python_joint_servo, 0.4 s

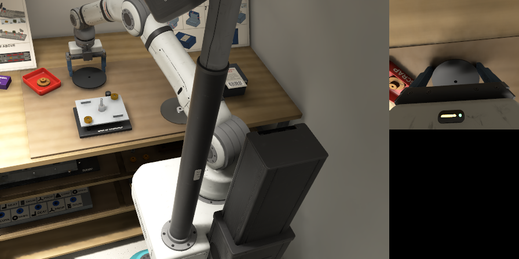R joints -21 59 65 0 56 21, 704 246 24, 0 -1 -100, 1 -100 1, 109. Torso joints 480. Base. Camera -541 402 981, 63 -33 -70, -34 -93 13
arm.servo_j([-0.366, 1.031, 1.135, -0.005, 0.981, 0.362])
arm.gripper.move(0.109)
torso.move(0.480)
base.move(0.000, 0.000, 0.000)

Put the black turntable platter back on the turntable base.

arm.servo_j([-0.376, 0.926, 1.223, -0.005, 0.998, 0.372])
arm.gripper.move(0.092)
